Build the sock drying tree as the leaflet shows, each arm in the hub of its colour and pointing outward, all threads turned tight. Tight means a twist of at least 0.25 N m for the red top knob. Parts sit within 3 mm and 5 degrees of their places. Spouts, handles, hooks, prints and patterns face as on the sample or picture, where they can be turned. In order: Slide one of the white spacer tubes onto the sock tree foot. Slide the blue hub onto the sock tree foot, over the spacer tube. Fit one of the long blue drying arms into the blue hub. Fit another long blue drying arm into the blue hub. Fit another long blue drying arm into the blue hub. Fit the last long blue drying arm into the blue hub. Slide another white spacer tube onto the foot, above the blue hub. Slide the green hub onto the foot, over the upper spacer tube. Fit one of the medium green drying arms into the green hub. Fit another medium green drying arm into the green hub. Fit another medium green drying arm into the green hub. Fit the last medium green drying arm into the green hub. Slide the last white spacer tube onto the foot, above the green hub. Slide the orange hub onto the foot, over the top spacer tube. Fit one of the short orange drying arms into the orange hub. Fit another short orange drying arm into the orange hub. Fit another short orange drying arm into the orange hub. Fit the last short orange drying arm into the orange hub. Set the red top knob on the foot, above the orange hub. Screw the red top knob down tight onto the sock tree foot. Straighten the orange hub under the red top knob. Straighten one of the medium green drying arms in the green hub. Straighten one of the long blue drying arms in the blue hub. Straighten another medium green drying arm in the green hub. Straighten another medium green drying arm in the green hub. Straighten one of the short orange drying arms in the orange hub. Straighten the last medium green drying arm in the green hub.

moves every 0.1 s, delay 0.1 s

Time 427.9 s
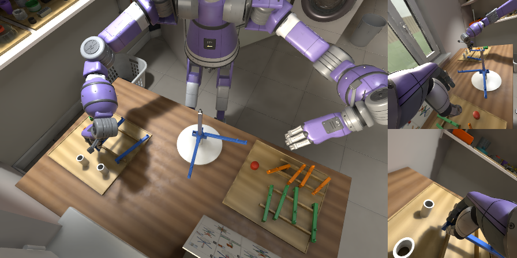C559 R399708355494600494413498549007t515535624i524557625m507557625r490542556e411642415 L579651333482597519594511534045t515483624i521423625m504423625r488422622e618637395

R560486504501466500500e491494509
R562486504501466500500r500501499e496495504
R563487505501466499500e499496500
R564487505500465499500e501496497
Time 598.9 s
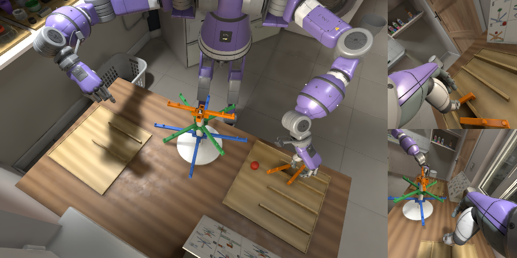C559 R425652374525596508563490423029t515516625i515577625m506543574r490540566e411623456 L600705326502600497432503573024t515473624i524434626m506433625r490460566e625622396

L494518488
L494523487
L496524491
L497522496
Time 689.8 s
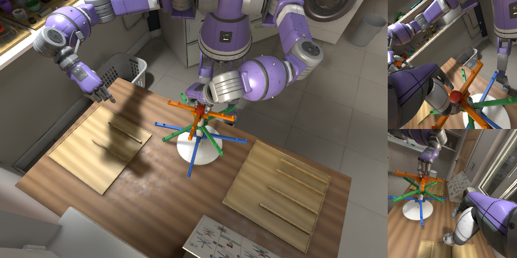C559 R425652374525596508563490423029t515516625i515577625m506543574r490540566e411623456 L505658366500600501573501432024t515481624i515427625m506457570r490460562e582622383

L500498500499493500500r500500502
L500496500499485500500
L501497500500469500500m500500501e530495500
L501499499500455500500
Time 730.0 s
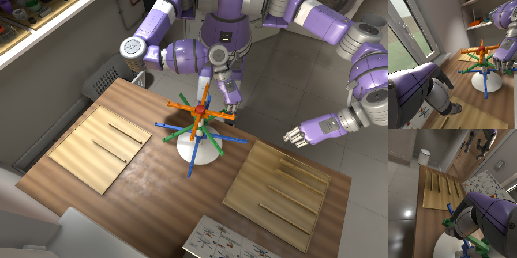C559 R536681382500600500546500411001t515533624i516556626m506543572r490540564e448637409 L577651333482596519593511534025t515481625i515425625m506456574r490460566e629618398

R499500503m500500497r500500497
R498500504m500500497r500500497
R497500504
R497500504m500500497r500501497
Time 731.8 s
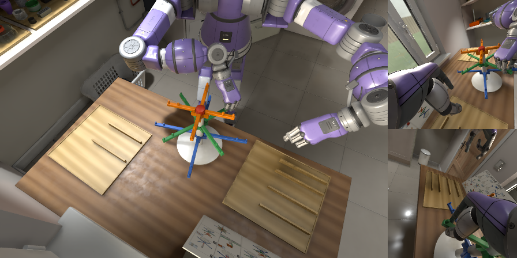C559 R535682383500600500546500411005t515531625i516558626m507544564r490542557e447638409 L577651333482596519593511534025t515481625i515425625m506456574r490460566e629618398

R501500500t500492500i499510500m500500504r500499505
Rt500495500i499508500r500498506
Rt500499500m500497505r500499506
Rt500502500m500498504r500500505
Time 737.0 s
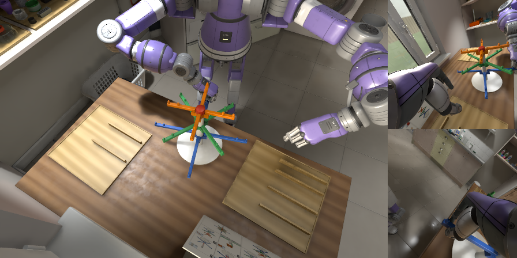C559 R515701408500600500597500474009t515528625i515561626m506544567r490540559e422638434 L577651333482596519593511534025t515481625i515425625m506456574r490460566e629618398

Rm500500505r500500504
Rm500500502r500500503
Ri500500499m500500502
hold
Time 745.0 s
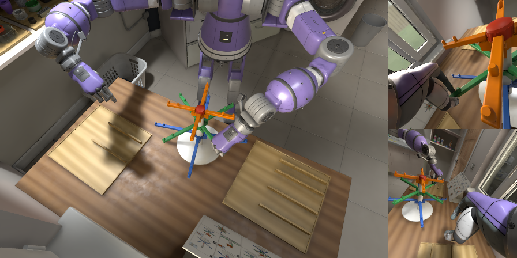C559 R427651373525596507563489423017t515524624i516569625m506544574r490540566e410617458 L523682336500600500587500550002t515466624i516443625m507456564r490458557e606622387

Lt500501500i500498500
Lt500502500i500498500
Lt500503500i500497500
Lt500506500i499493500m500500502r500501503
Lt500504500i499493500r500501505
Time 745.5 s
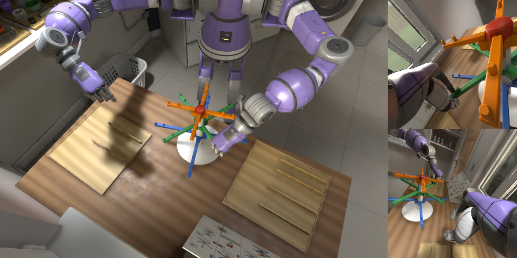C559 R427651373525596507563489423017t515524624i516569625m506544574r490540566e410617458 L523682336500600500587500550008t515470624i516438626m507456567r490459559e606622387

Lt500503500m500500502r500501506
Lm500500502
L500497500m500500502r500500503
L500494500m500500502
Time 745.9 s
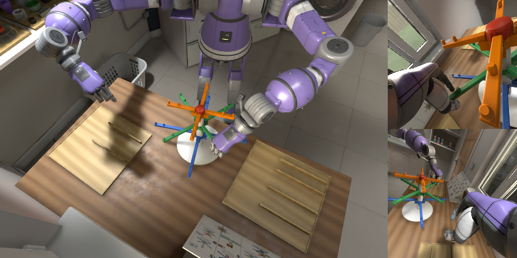C559 R427651373525596507563489423017t515524624i516569625m506544574r490540566e410617458 L523682336500600500587500550013t515473624i515433626m507456569r490460565e606622387

L500486502500498500500m499500502
L500479505500495500500m499500502
L501470510500489500500m500500502e507476502
L503464517500482499500m500500502
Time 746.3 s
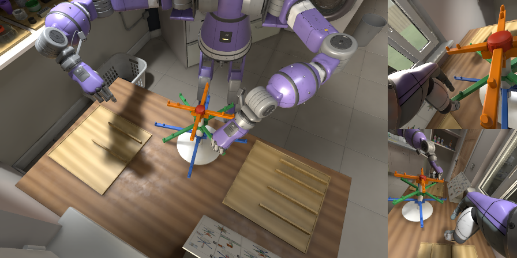C559 R427651373525596507563489423017t515524624i516569625m506544574r490540566e410617458 L523675338500600500584500554014t515473624i515433626m506457571r490460566e607619387

L504461524500475500500m500500502
L506464529500469500500m500500502
L508470531500466500500
L510479531501468500500
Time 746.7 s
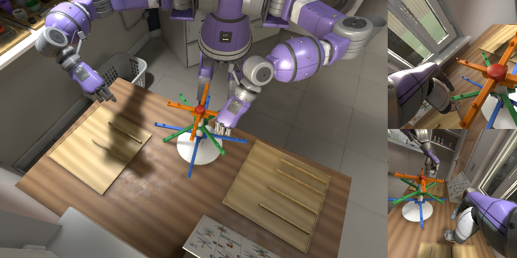C559 R427651373526596507563489423017t515524624i516569625m506544574r490540566e410617458 L525660348500600500559500581014t515473624i515433626m506457573r490460566e612607390

L511489526501473500500
L511499520501480500500e498489502
L509507514500487500500e499495501
L505513508
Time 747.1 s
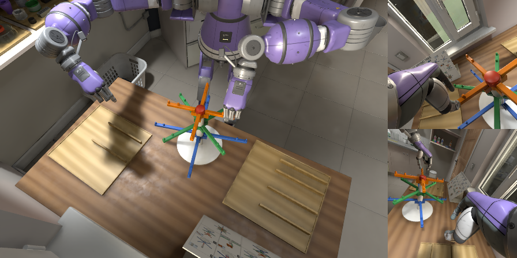C559 R427651373526596507563489423017t515524624i516569625m506544574r490540566e410617458 L529657358499600500528501596014t515473624i515433626m506457574r490460566e612601391

L502514503501498499500
L500511500
L500506500t500496501i500506500
hold
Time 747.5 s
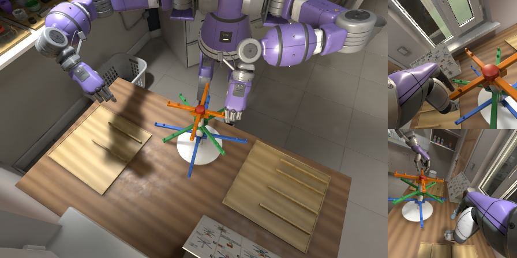C559 R427652373525596507563489423017t515524624i516569625m506544574r490540566e410617458 L530661359500600500525500597013t515473624i515433626m506457574r490460566e611602390

L500501500t500496500i500506500
Lt500494500i501506500
Lt500494500i501506500
Lt500495500i501506500
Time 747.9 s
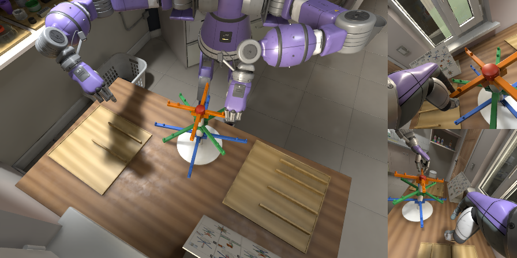C559 R427651373525596507563489423017t515524624i516569625m506544574r490540566e410617458 L530662359500600500525500597004t515467625i516440626m506457574r490460566e611603390

Lt500498499i500503499
Lt501494498i501507498m500500499r500500499
Lt501490497i502511496m500500497r500500497
Lt501487496i502512496
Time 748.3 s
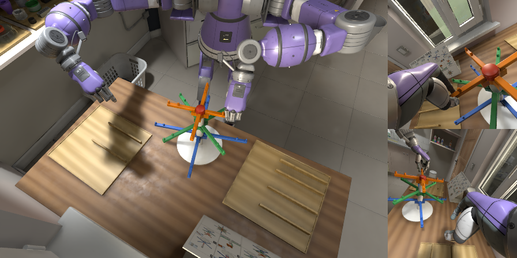C559 R427651373525596507563489423017t515524624i516569625m506544574r490540566e410617458 L530662359500600500525500597002t515466625i516442626m506457573r490460565e611603390

Lm500500497r500500497
L500500501t501487496i502512496m500500497r500500497
L500500502m500500497
Li502513495m500500497r500500497
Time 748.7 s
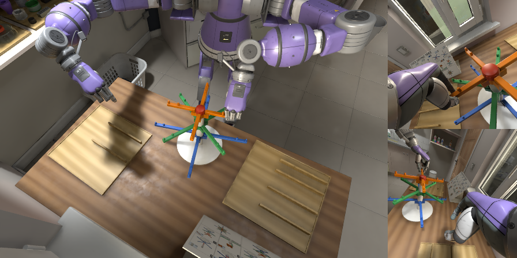C559 R427651373525596507563489423017t515524624i516569625m506544574r490540566e410617458 L530662359500600500525500597001t515465624i516443626m506457569r490460561e611603390

hold
Lm500500497r500499497
hold
hold
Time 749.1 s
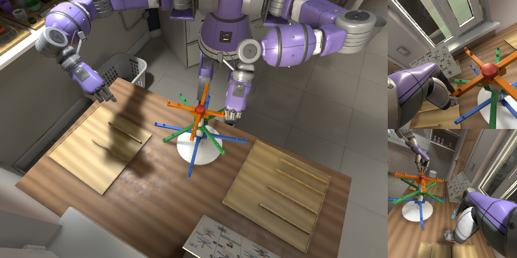C559 R427651373525596507563489423017t515524624i516569625m506544574r490540566e410617458 L530662359500600500525500597001t515465624i516443626m507456566r490459558e611603390

Lm500499497r500499498
L499499500
hold
hold
hold
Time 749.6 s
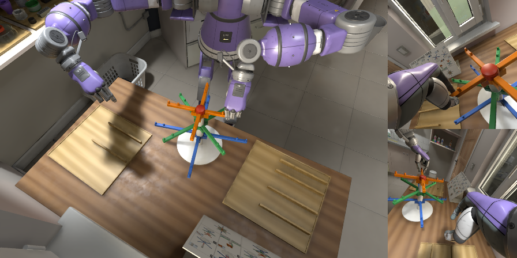C559 R427651373525596507563489423017t515524624i516569625m506544574r490540566e410617458 L530662359500600500525500597001t515465624i516443626m507455563r490458556e611603390

R506503496500501501500t500502500i500498500 L500500501
R514507492500502503500t500506499i500494499m500500498r500500499 Lt501491497i502509497r500499500
R527512485499502504500t500502500i500499500m500499500r500501500e501498496 L500501501t500497499i500503499
R537516480499503506500t500505499i500495499m500500499r500500499 Lt500501500i500499500r500501500
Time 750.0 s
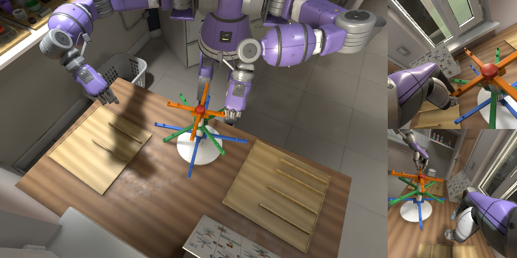C559 R433654370522597506562491422012t515528624i516566625m506544573r490540566e411617457 L530662360500600500525500597002t515466624i516442626m507455563r490457556e611603390

R545520475498505507500t500498500i499501500m500500501r500500501 Lt500501500r500501500
R551523472498506508500 Lt500502500i500499500
R553524471498506508500 Lt500502500i500498500
R554524471498505509500e511497466 Lt500506500i499494500m500500502r500500502
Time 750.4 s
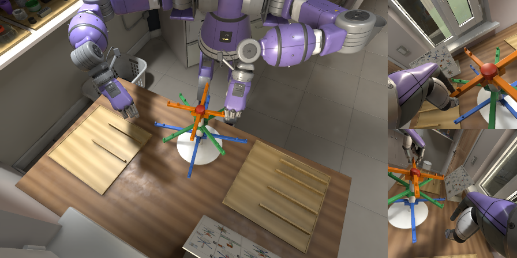C559 R449662361513599503557495418013t515527624i515566625m506544574r490540566e412618452 L530662360500600500525500597005t515468625i516441626m507455563r490458556e611603390

R552526472498505508500e514496463 Lt500506500i499492499m500502504r500501505
R546524474498504507500 L500499500m500501507r500501506
R537525480499503505500 L500496500m500500504r500501506
R526524485499503504500 L501491499500501500500i500499500m500500503r500501505
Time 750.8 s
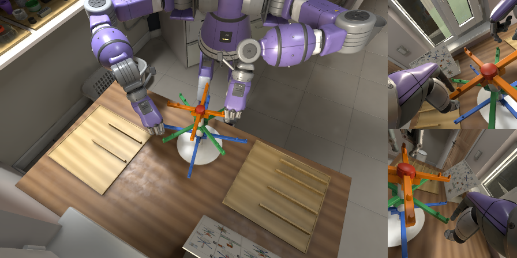C559 R470672351503600501552499415014t515526624i515567625m506544574r490540567e418617437 L530662360500600500525500597013t515473625i515433625m507457568r490459561e611603390

R513521492 L505486497500503501500m500500502
R506518497 L511482493500507502500r500500502
R501513500 L524482486500514504500m500500502
R500508500t500502500i500499500 L536484479500521505500t500502500i500499500m500500502r500500501
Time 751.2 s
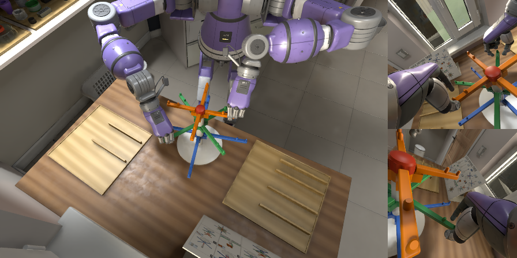C559 R475681348500600500551500414014t515526624i515567625m506544574r490540567e422620430 L534655357498600500535500594014t515474624i515432625m507457571r490460565e619602394

Rt500504500i500496500 L544490475501526507500m500500502
L546495472502527507500m499500502
Rt500503500i500496500 L546497470502528507500i500499500m499500502
Rt500503500i501496500 L544498470502527507500
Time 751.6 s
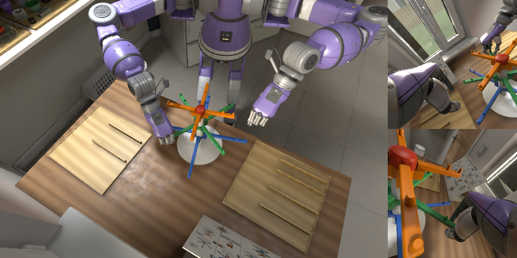C559 R475682348500600500551500414009t515530624i515564625m506544574r490540567e422620430 L551652348490599504562503578017t514476624i515431625m506457573r490460566e634607403

Ri501496500 L545499469503528507500m500499501e504526501
Rt500503500i501496500 L545500470504528506500e491526490
Rt500503500i500496500 L541501473504526506500
Ri500496500 L530500480503520505500
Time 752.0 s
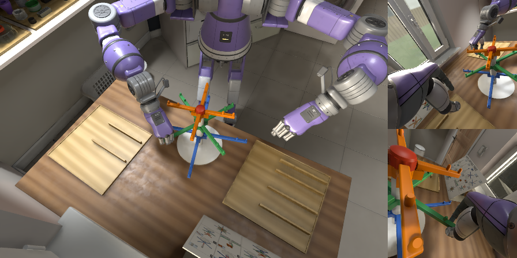C559 R475682348500600500551500414004t515533624i516560625m506544574r490540567e422620430 L569652337483598514586508550017t515476624i515430625m506456574r490460566e636617404

R500499500t499503500i499501500 L520498487502514503500
R501500499i500497499r500500499 L509499494
R502501498t500507498i501492497m500500497r500500497 L503500498
R502500497t501510497i502488496
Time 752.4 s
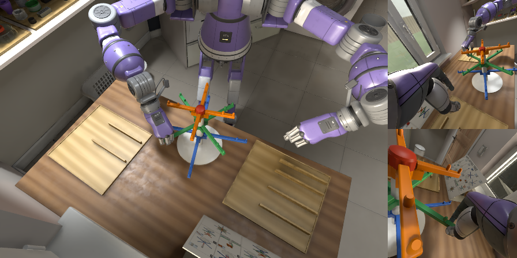C559 R475682348500600500551500414003t515534624i516559625m506544574r490540566e422621430 L576651333482596519593511535017t515476624i515430625m506456574r490460566e629619398

R502500497i502490496m500500497r500500497 L500500500500500500500
Rt502511497i502489497m500500497r500500497 L500500500
Ri502490497m500500497r500500497
Rm500500497r500500497
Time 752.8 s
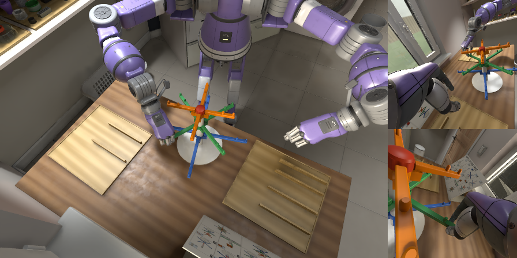C559 R476682347500600500550500414001t515534624i516557625m506544570r490540562e423621429 L576651333482596519593511535017t515476624i515430625m506456574r490460566e629619398

Rm500500497r500500497
hold
R500500501m500500497r500501497
R499500502t501508498i501493498m500500498r500501499
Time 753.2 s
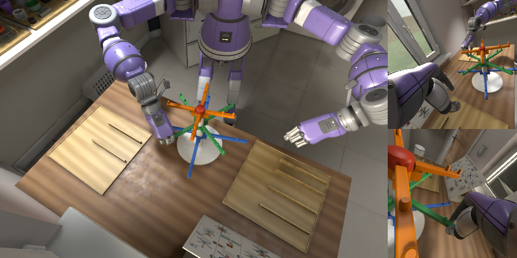C559 R476682347500600500551500414001t515534624i517557625m506544567r490540559e423621429 L576651333482596519593511535017t515476624i515430625m506456574r490460566e629619398

Rt500502499i500498499m500500501r500500501
Rt500499500i500501500
Rt500498500i500501500
Rt500498500i500502500
Rt500497500i500502500
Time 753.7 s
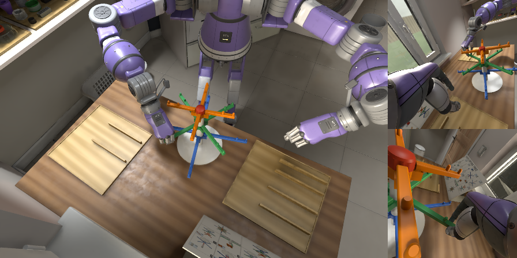C559 R475682347500600500551500414004t515532624i517559626m506544567r490540559e423621429 L576651333482596519593511535017t515476624i515430625m506456574r490460566e629619398

Rt500494500i499507500m500500501r500500502
Ri499507500m500499503r500500504
Rm500499505r500500505
Rm500500505r500500504
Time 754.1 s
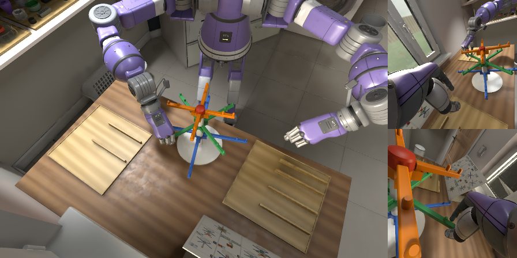C559 R475682347500600500551500414012t515527624i516565626m506543569r490540562e423621429 L576651333482596519593511535017t515476624i515430625m506456574r490460566e629619398

Rm500500502r500500503
Rm500500502
Ri499500500
R500497500
R499492501e500493500
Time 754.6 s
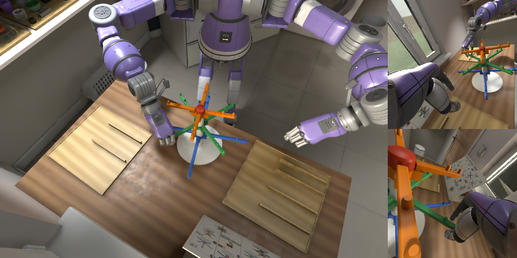C559 R475682347500600500551500414014t515526624i515567626m506543574r490540566e423621429 L576651333482596519593511535017t515476624i515430625m506456574r490460566e629619398

R496485502
R491479505500499499500
R482476511501497497500
R472473517501496496500t500497500i500503500
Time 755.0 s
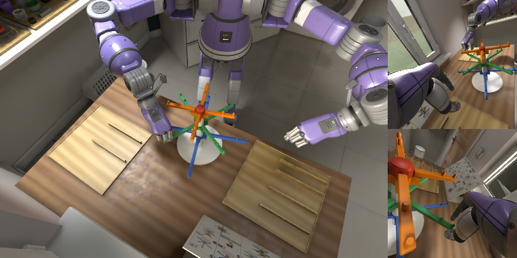C559 R473675349501600500551499414014t515526624i515567626m507543574r490540566e421618431 L577651333482596519593511535017t515476624i515430625m506456574r490460566e629619398

R462474522501495494500t500493500i500507500
R456474526501495493500
R451476528502494492500
R450477528502494492500
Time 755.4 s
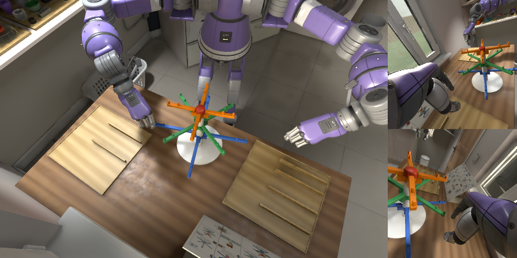C559 R457664358509600502557496418023t515520624i515573626m506543574r490540566e415617444 L576651333482596519593511535017t515476624i515430625m506456574r490460566e629619398

R449478528502495492500e493498525
R450480527502496492500e495496521
R455483524502497493500
R461487521502497495500
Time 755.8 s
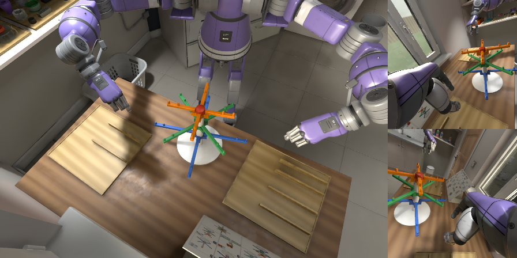C559 R437655368521598505562491422024t515520624i515574626m506543574r490540566e411617455 L576651333482596519593511535017t515476624i515430625m506456574r490460566e629618399

R472489514502498497500
R482493509
R493497504501500499500
hold
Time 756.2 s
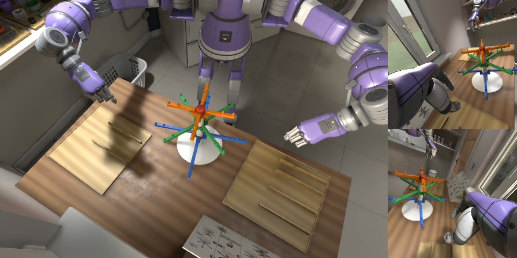C559 R426651373525597507563490423024t515519624i515574626m506543574r490540566e410617458 L576651333482596519593511535017t515476624i515430625m506456574r490460566e629618398

hold
hold
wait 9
R499500500
hold
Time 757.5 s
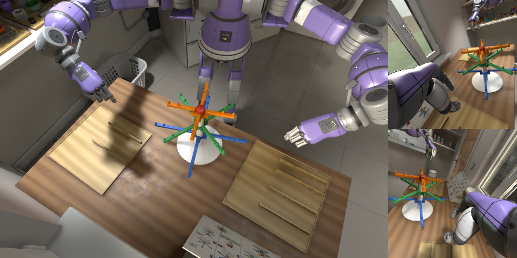C559 R426651374525597508563490423024t515519624i515574626m506543574r490540566e410617458 L576651333482596519593511535017t515476624i515430625m506456574r490460566e629618398

hold
hold
hold
hold
